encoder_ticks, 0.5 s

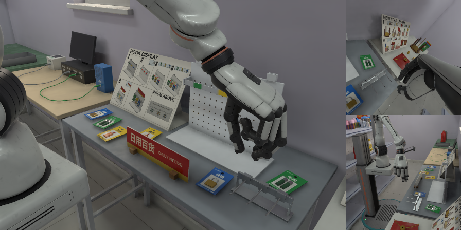R joints 43 0 126 -52 32 59, 399 -395 229, 0 0 -100, 25 -97 0, 15, tips 22 48 176, 33 85 178, 9 85 178, -14 57 94, -30 55 85. Torso joints 561. Base. Camera -104 -550 542, 73 53 -43, 59 -81 1
2543,2051,3487,1457,2413,2718,15,22,48,176,33,85,178,9,85,178,-14,57,94,-30,55,85,561,0,0,2048

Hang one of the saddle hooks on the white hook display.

2400,2264,3394,1257,2557,3139,16,22,48,177,33,85,177,9,86,178,-14,57,95,-29,55,85,561,0,0,2048
